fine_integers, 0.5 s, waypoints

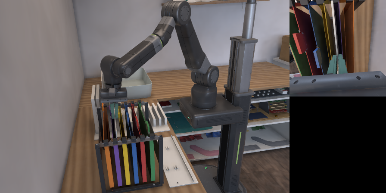R 588 267 289, 5 0 -100, 100 -1 5, 4. Base. Camera 592 1194 766, -14 -91 -40, -98 17 -5
58806,26742,28881,22053,21839,602,357,0,0,0

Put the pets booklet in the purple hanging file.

58916,26743,24564,22050,21822,578,13,-10,3,1
